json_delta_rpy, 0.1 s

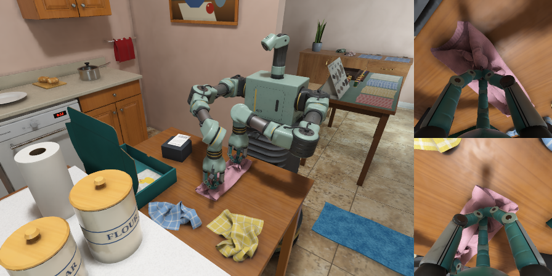R 584 15 44, 0 0 -100, 0 -100 0, 0, tips 0 -2 147, 7 5 147, -7 4 148. L 382 3 55, 0 0 -100, 14 99 0, 1, tips 0 6 148, 6 -7 148, -10 -5 146. Base. Camera 1204 470 710, -68 -54 -50, -61 79 -1

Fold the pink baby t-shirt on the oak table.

{"right": {"position": {"x": 0.1, "y": -0.8, "z": -1.0}, "grip": 0.34}, "left": {"position": {"x": 0.4, "y": -1.2, "z": -1.4}, "rotation": {"roll": 0.1, "pitch": -0.2, "yaw": -0.3}, "grip": 0.33}}
